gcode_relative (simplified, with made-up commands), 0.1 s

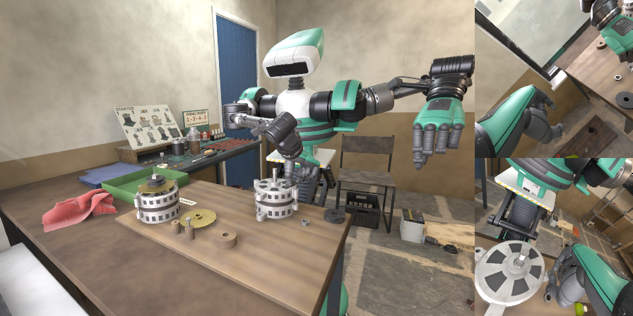R 408 140 112, -7 -8 -99, -96 28 4, 1, tips 19 35 106, 18 57 108, 7 45 63, -10 43 56, -22 41 51. L 399 417 221, 0 1 -100, -98 21 0, 19, tips 15 -23 124, 15 -71 125, 6 -44 74, -10 -40 66, -21 -39 60. Base. Camera 1018 360 371, -79 -56 -25, -57 82 -5

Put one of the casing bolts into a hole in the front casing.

T1 G91 G1 X0.1 Y0.0 Z-1.9 A0.0 B0.0 C0.0 S0.0
T2 G91 G1 X0.0 Y0.0 Z0.0 A0.0 B0.0 C0.0 S19.2
